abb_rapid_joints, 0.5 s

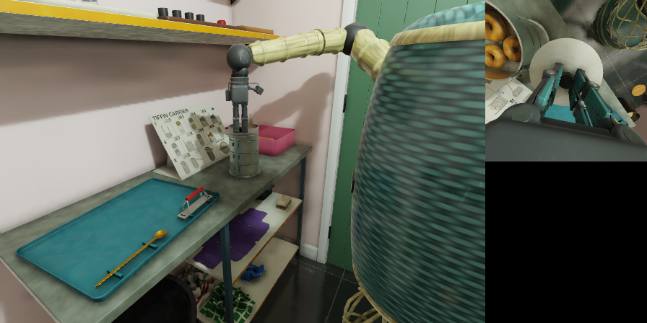R joints 134 61 52 122 -72 -81 26, 604 -305 247, 1 1 -100, -44 90 0, 23. Torso joints 610. Base. Camera 192 504 471, 42 -83 -37, -90 -44 -3
MoveAbsJ [134.3,61.1,52.1,121.7,-72.0,-81.4,26.1], vmax, fine, tool0;
g_MoveTo 22.9;
Set_torso [609.9];
Set_base [0.0,0.0,0.0];

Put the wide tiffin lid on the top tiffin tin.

MoveAbsJ [140.0,73.7,49.6,121.3,-75.0,-90.8,16.5], vmax, fine, tool0;
g_MoveTo 11.5;
Set_base [-0.1,0.0,0.0];
